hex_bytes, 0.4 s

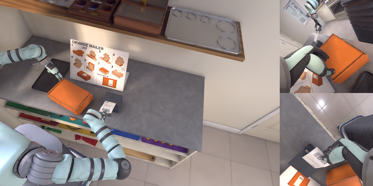R -128 990 478, 21 42 88, -10 91 -41, 0, tips 13 34 104, 18 41 105, 7 42 104. L -465 952 696, 0 100 0, -87 0 49, 36, tips 13 -15 104, 18 -63 105, 4 -64 105. Base. Camera 1967, 8 84 54, 100 -9 0

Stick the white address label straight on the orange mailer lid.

4CF6677C27FE8C085CFFF8008008008008008008008008008008008008008008008D2800800800800800800800800800800800800
